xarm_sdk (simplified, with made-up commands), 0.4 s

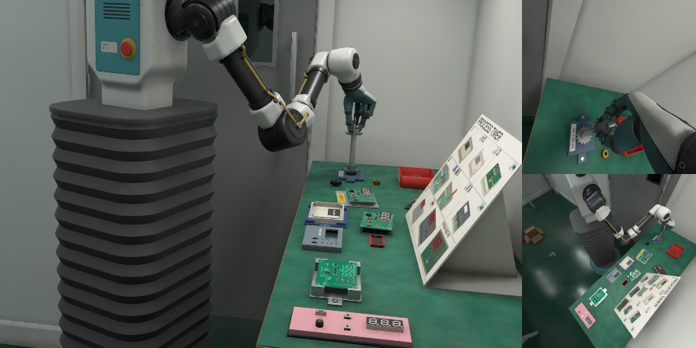R 522 -361 156, 0 0 -100, 99 -16 0, 22, tips 14 27 124, 24 64 126, 6 65 126, -10 43 56, -22 42 51. Base. Camera -1198 -1031 464, 84 48 -25, 50 -86 4
arm.set_servo_cartesian([522.2, -360.7, 156.2, -180.0, 0.0, 80.7])
arm.set_gripper_position(199)
arm.move_thumb(13.7, 26.9, 124.2)
arm.move_index(24.4, 63.7, 125.8)
arm.move_middle(6.4, 64.9, 125.8)
arm.move_ring(-10.0, 42.8, 55.7)
arm.move_little(-21.8, 41.6, 50.7)
base.move(0.0, 0.0, 0.0)

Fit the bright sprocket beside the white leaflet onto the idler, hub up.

arm.set_servo_cartesian([515.4, -385.1, 189.7, -183.7, 1.1, 80.7])
arm.set_gripper_position(544)
arm.move_thumb(14.7, 8.8, 124.1)
arm.move_index(23.6, 85.3, 125.6)
arm.move_middle(6.5, 85.3, 125.6)
arm.move_ring(-9.9, 41.1, 61.5)
arm.move_little(-21.3, 40.0, 55.5)
base.move(-0.2, 0.0, 0.0)
